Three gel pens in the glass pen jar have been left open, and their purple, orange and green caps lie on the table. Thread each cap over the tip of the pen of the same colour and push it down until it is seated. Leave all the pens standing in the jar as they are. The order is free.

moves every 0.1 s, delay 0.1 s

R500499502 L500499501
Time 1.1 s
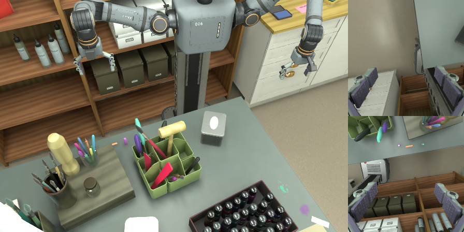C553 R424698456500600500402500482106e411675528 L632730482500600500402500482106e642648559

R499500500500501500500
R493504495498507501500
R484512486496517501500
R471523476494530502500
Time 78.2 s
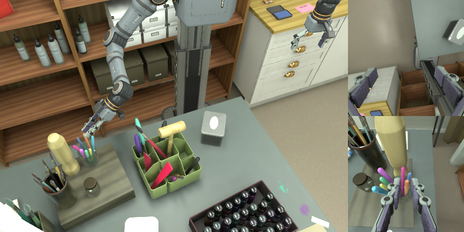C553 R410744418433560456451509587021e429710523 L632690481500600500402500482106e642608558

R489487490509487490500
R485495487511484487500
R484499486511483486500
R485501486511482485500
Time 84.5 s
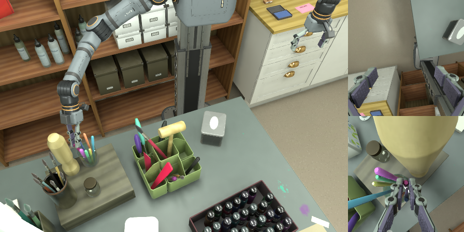C553 R398754409498586448407517533011e418692517 L632690481500600500402500482106e642608558

R502498501
hold
R501498501500500501500
hold
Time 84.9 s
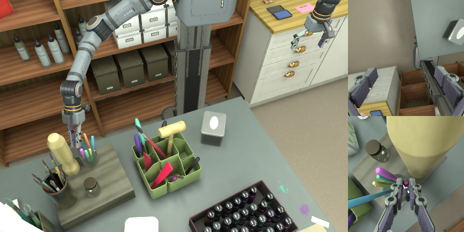C553 R398754409495585448406514532011e418692517 L632690481500600500402500482106e642608558

hold
hold
R501499502500500500508
hold
hold
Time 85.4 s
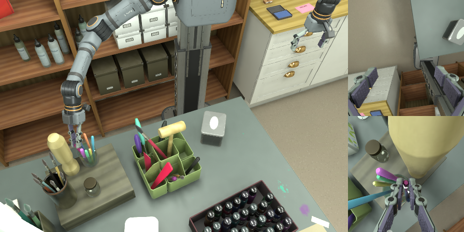C553 R398754409495586448406514532011e418692517 L632690481500600500402500482106e642608559

hold
R500498501
hold
hold
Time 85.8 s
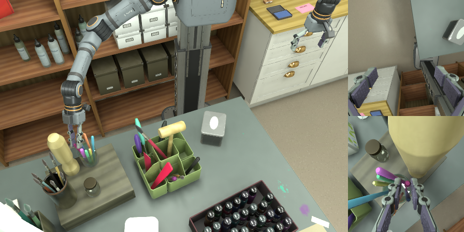C553 R398754409495586448406514532019e418693517 L632690481500600500402500482106e642608559

hold
R500493503
R500485504
R500475507502500498500
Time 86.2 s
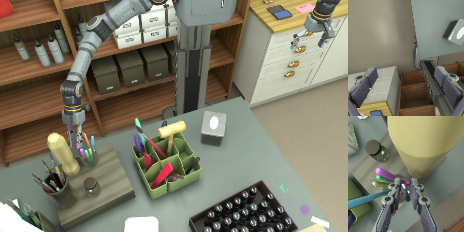C553 R398753409495586448406514532019e417691518 L632690481500600500402500482106e642608559

R501466509504500495500
R503460513508500490500
R505457515511500487500
R506458516512500486500
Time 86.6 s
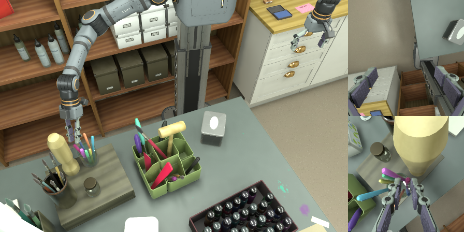C553 R398744411500588452407517533019e413682518 L632690482500600500402500482106e642608558

R506462515511500487500
R505469513509500489500
R504477510507500492500
R503486507
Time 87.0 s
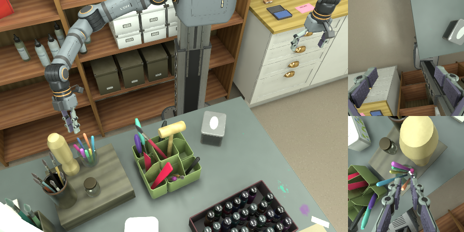C553 R400733415512592463410526536019e413678515 L632690481500600500402500482106e642608558

hold
hold
hold
hold
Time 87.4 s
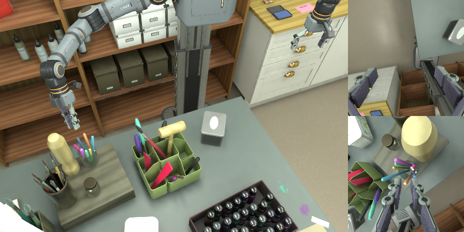C553 R400731416514593465411527536019e413679515 L632690481500600500402500482106e642608558

hold
hold
hold
hold
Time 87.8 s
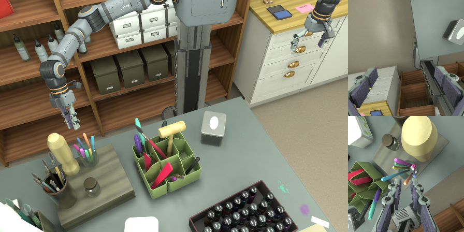C553 R400731416514593465411527536019e413679515 L632690481500600500402500482106e642608559

hold
hold
hold
hold
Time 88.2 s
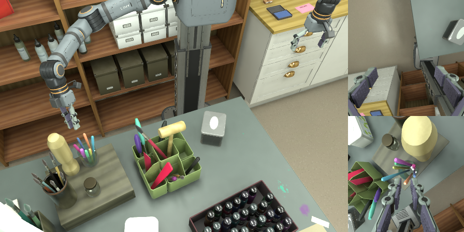C553 R400731416514593465411527536019e413679515 L632690481500600500402500482106e642608559

done
